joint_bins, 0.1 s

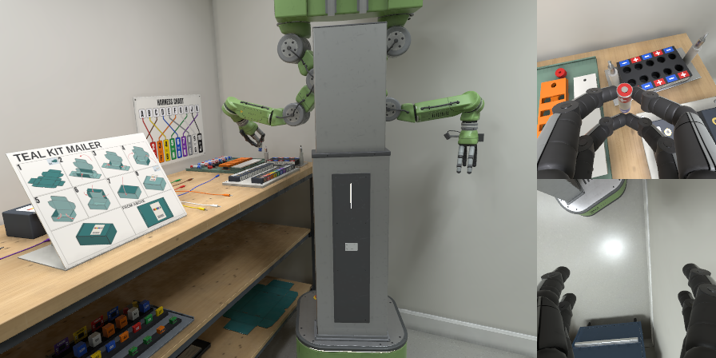R joints 98 -46 69 75 138 122 67, 39 -479 37, 0 0 -100, 89 -46 0, 126, tips 18 -74 147, 18 74 147, -18 74 147, -18 -74 147. L joints 72 -40 68 76 100 -141 50, 322 399 133, 59 -36 -72, -57 -82 -6, 11, tips 18 11 146, 18 -16 146, -18 -5 145, -18 4 146. Torso joints 810. Base. Camera -1564 133 370, 97 12 -22, 11 -99 -5

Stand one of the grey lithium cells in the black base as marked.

128 128 128 128 128 128 128 255 128 128 128 128 128 128 128 128 128 128 128 128 131 125 130 126 132 127 130 0 128 131 131 128 124 132 128 124 132 128 132 133 128 128 128 128
